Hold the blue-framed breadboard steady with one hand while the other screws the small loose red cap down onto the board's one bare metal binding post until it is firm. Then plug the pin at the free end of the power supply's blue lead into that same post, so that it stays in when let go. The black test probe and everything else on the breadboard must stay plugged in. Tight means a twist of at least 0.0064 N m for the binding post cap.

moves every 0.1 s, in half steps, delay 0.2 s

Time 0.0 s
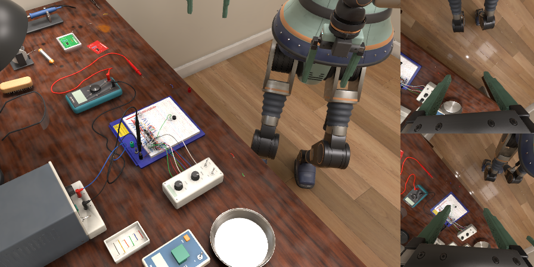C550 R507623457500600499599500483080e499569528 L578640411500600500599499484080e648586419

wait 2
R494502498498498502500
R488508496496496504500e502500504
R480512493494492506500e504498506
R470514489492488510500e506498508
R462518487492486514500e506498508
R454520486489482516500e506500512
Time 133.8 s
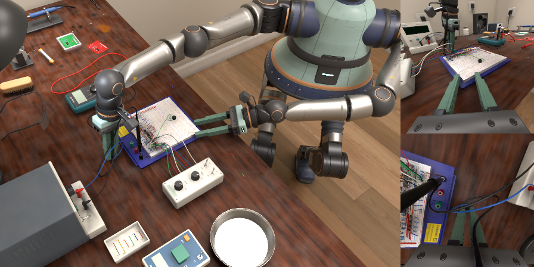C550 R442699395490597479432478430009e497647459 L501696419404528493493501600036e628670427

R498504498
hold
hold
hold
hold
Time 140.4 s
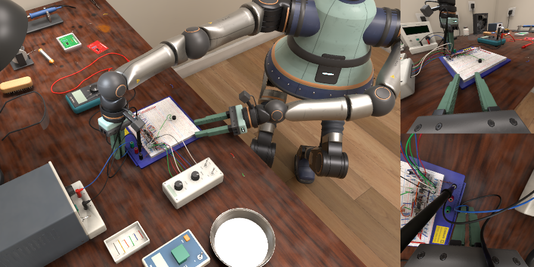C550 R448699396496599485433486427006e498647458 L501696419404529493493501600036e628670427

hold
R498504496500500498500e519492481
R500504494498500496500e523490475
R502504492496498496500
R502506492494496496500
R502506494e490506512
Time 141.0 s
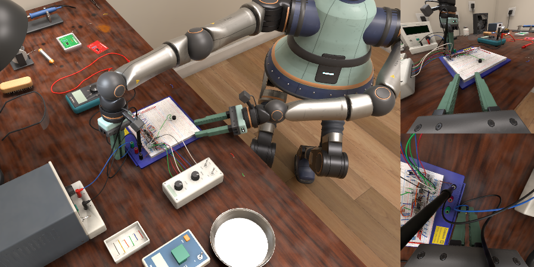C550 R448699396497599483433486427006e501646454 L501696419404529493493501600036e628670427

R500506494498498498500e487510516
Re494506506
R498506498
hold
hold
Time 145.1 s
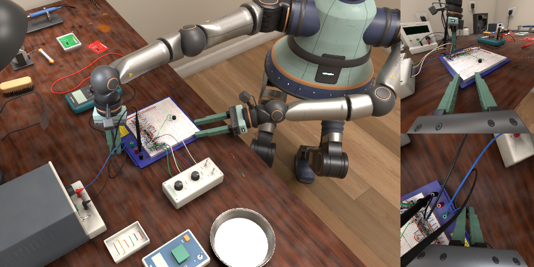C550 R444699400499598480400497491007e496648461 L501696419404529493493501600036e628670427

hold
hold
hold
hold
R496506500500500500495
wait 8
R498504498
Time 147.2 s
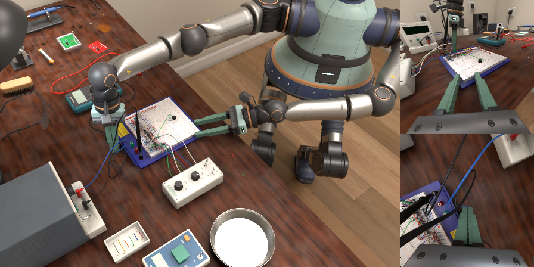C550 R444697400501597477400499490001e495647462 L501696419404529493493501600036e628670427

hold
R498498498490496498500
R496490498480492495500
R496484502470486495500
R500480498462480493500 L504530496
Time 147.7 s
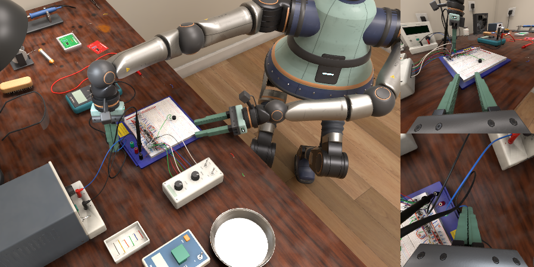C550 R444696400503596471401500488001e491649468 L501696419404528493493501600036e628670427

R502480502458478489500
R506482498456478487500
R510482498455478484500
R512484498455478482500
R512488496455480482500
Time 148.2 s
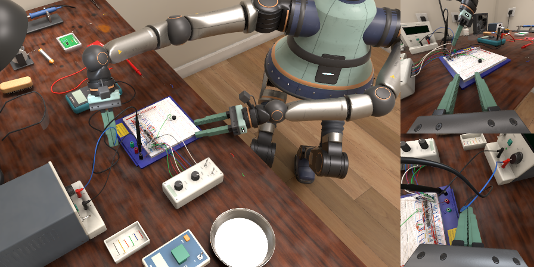C550 R445690400519578440405500470001e484655485 L501696419404529493493501600036e628670427

R514492492455484480500
R518496489459488481500
R525502485463490481500
R525506485467492483500
R520508487472494485500
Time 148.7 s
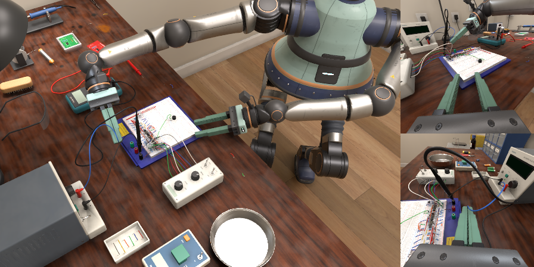C550 R449686398540544419410500456001e484662487 L501696419404529493493501600036e628670427

R516508489480496487500
R512508490486496492500
R506506494494498496500
hold
hold
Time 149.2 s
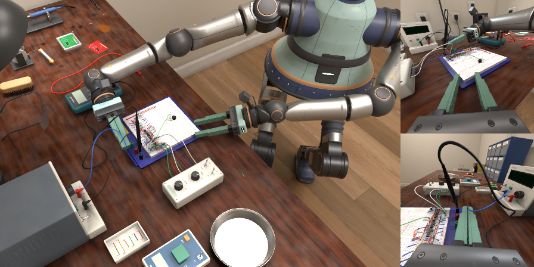C550 R454687395547522415413500452001e486668484 L501696419404529493493501600036e628670427

hold
hold
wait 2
Re496488504
hold
Re498488504
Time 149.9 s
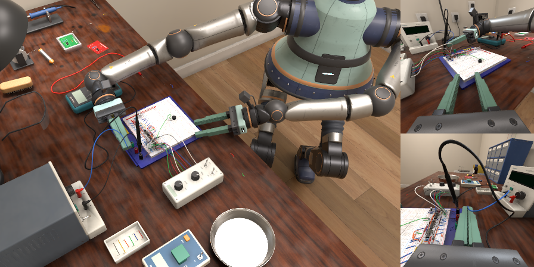C550 R454687395547522415413500451001e485666485 L501696419404528493493501600036e628670427

hold
Re498488500
hold
Re498488500
hold
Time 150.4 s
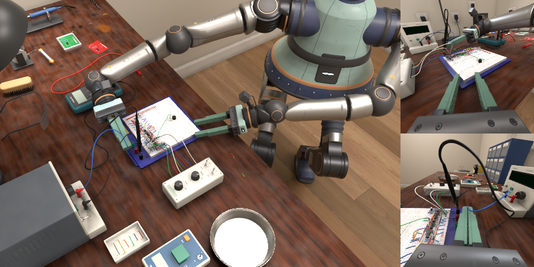C550 R454687395547522415412500452001e485664485 L501696419404529493493501600036e628670427

Re498488498
hold
R498504500e498488498
Re498488496
hold
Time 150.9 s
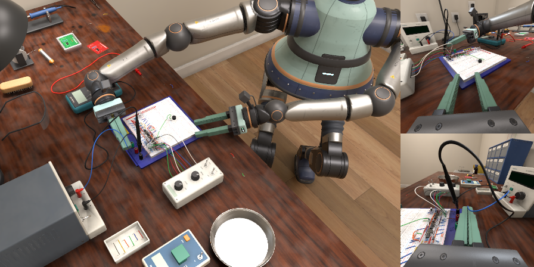C550 R454687395547522415413500452001e484661485 L501696419404529493493501600036e628670427

R498504500
hold
hold
R504504500498498498500
R512504502498494498500
R516506505498492498500
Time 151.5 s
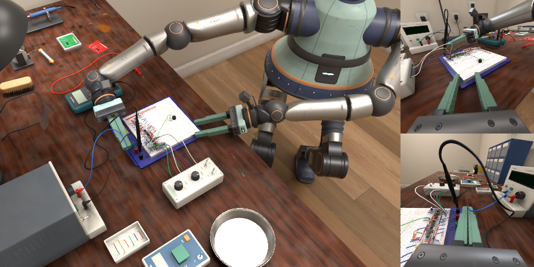C550 R455687395548521415413500451001e484660484 L501696419404529493493501600036e628670427

R516506505496492498500
R514506504496492496500
R512506504498492498500
R510506504498494498500
R506504504
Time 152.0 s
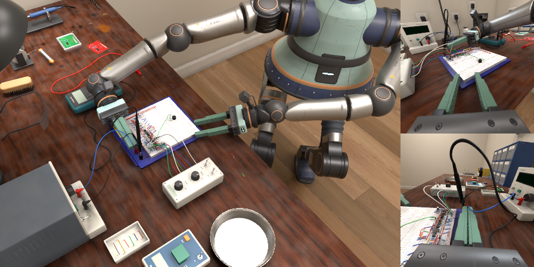C550 R459688397554518418417500445001e485662483 L501696419404528493493501600036e628670427

hold
hold
R500504498500498500500
hold
hold
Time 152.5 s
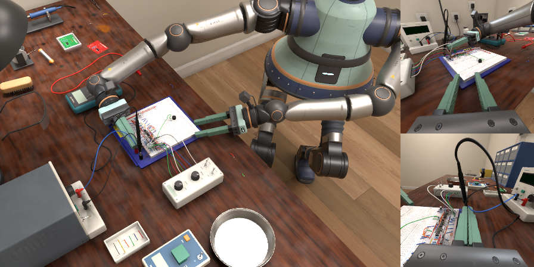C550 R460688398556517419417500444001e485662484 L501696419404529493493501600036e628670427

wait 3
R498504500
R498506500
R498508500502502500500
R498508500
R498510500
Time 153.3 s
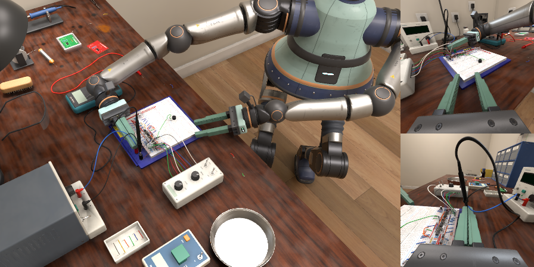C550 R460689398556517419417500444001e485662484 L501696419404529493493501600036e628670427

R498510500502498502500
hold
hold
R498506500500500498500
R498502498
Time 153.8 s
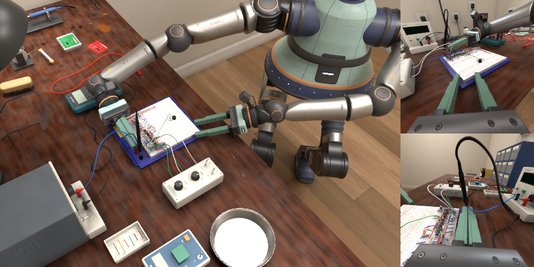C550 R460689398555518419417500444001e485662484 L501696419404529493493501600036e628670427

hold
R498504498
hold
R498506500
R498506500
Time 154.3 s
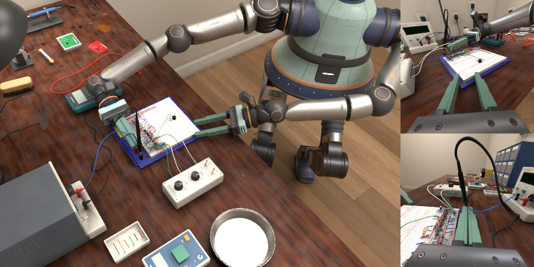C550 R460689398556517419417500444001e485662483 L501696419404528493493501600036e628670427

R498506500502500500500
R498506500
R498506500502500502500
hold
hold
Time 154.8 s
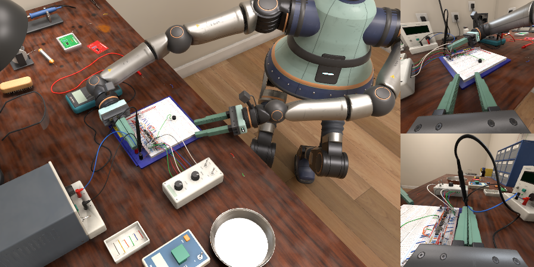C550 R460689398555518419417501444001e485662483 L501696419404529493493501600036e628670427

R496508500
R496508502
hold
R494508504
hold
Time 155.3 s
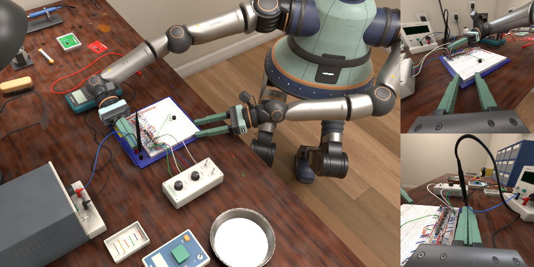C550 R460689398556518419417500444001e485662483 L501696419404529493493501600036e628670427

R494508504
hold
hold
R494508504
R494510504
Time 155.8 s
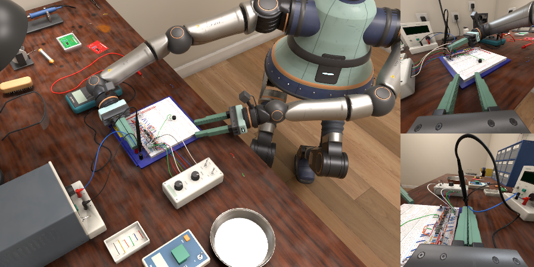C550 R460689398556518419418500443001e485662483 L501696419404528493493501600036e628670427

R494510504504500502500
R494510504
R494512504
hold
hold
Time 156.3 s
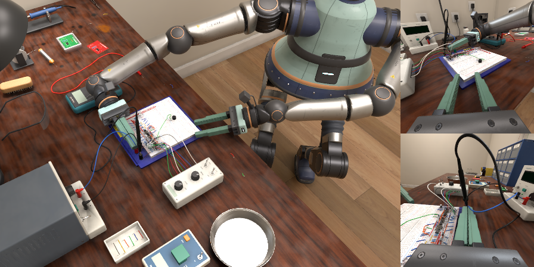C550 R460690398556519419418500443001e485663482 L501696419404529493493501600036e628670427

hold
R496510502
R496510500504502502500
hold
R498512500
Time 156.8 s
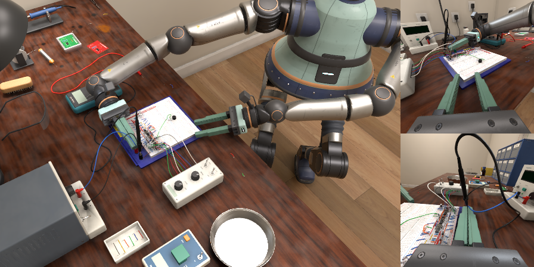C550 R459690398555519419417500444001e485662483 L501696419404529493493501600036e628670427

R498510500502500500500
R498508500
R498506500500500500500
R498504500
hold
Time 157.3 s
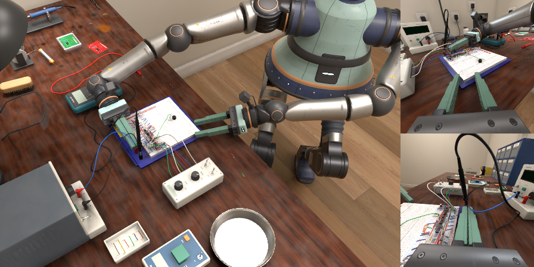C550 R459690398555519419417500444001e485662484 L501696419404529493493501600036e628670427

hold
R498504500500500498511
hold
hold
R498504498
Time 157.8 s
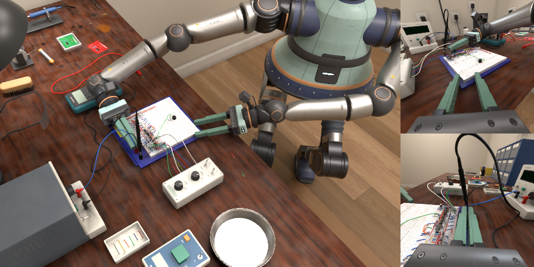C550 R459690398555519419417500444012e485662484 L501696419404529493493501600036e628670427

hold
R498502498
R498500498
hold
hold
hold
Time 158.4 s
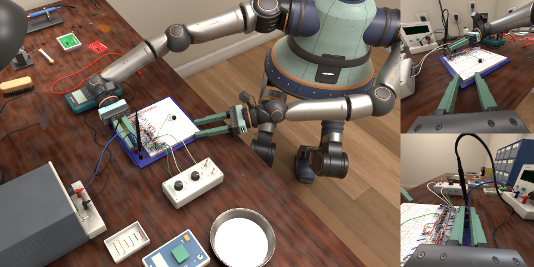C550 R459690398555519419417500444012e485662484 L501696419404529493493501600036e628670427

R498500498500498500500
R498498498
R500498496
R500498496498500498500
hold
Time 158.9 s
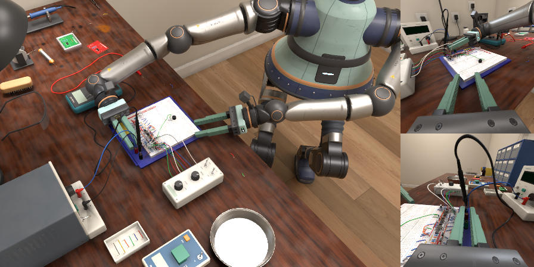C550 R459689398556519419418500443012e485662483 L501696419404529493493501600036e628670427

hold
hold
R500504498500500500488
hold
hold
hold
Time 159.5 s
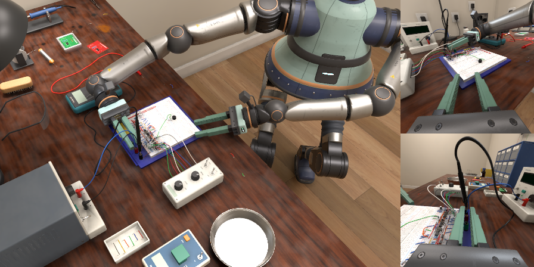C550 R460688398556518419418500443004e485662483 L501696419404529493493501600036e628670427

hold
hold
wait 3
R496506500502500500500
R496508500
R496510500
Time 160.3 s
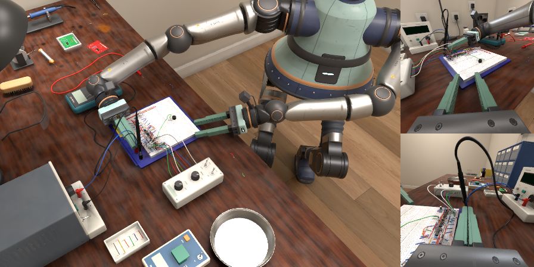C550 R460689398556518419418500443001e485662483 L501696419404529493493501600036e628670427

R498512500502500502500
R498512500504500502500
R498512500
R498512500
R498514500504500502500
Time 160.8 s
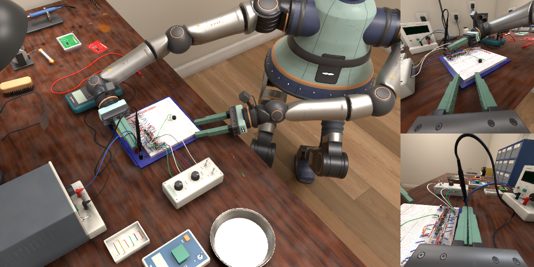C550 R460690398556519419418500443001e485662482 L501696419404529493493501600036e628670427

R498514498
R498516498504500502500
R498518498506500502500
R498520500
R498524500506500502500
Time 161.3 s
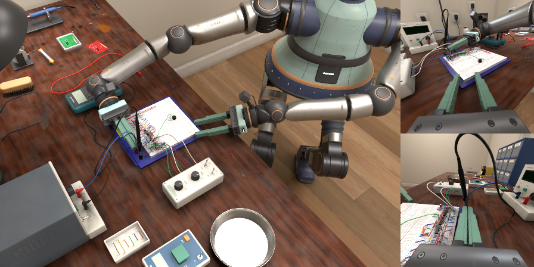C550 R460690398555521419418500443001e485662483 L501696419404529493493501600036e628670427

R498526500508500504500
R498528498
R496506498500500498500
hold
hold
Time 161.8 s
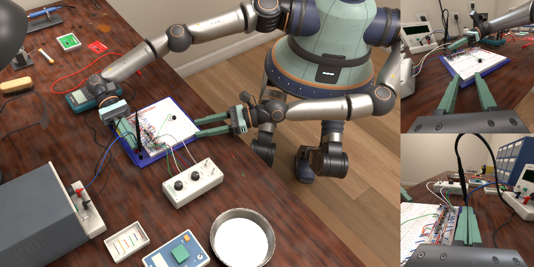C550 R460690398555520419418500443001e485662483 L501696419404529493493501600036e628670427

hold
hold
hold
R498506498502500500511
hold
hold
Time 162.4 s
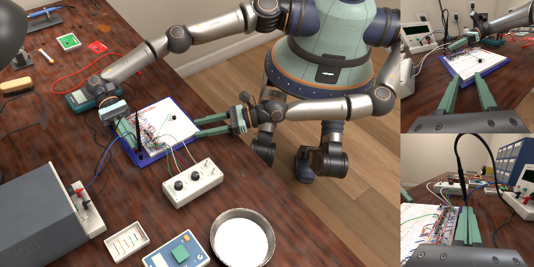C550 R460690398555520419418500443004e485662483 L501696419404529493493501600036e628670427

R498504498500500500500
R498502498
R498500498
R498498498
R498498500
R500498500
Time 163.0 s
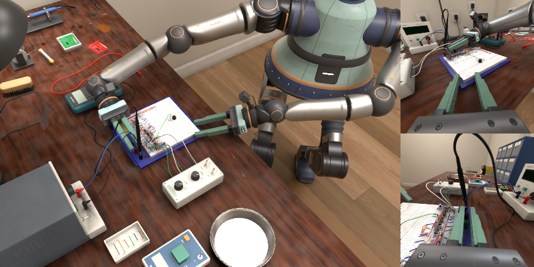C550 R460690397555521419418500443012e485662482 L501696419404529493493501600036e628670427

hold
R498502498
hold
hold
R500506498
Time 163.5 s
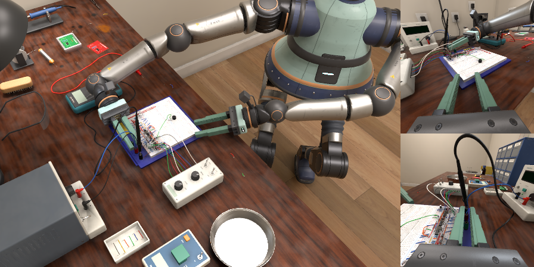C550 R460689398555521419418500443012e485661483 L501696419404529493493501600036e628670427

R500506498498500498500
R498506500
hold
hold
hold
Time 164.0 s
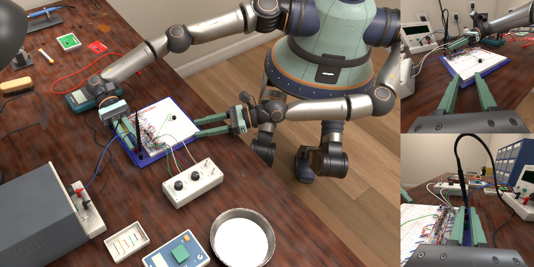C550 R460690398555520419418500443012e485662483 L501696419404529493493501600036e628670427

R500504498500500500488
hold
hold
hold
hold
hold
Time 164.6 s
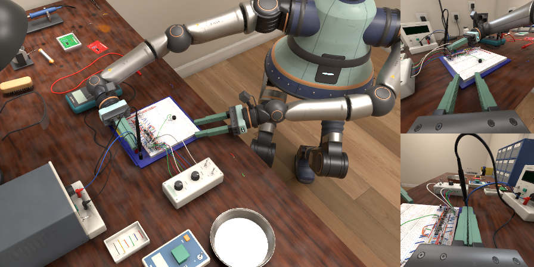C550 R460690397555519419418500443001e485662483 L501696419404529493493501600036e628670427

R498504500502500500500
hold
R498506500
R498510500502500500500
R498512500
R498514500504500502500
R498514500
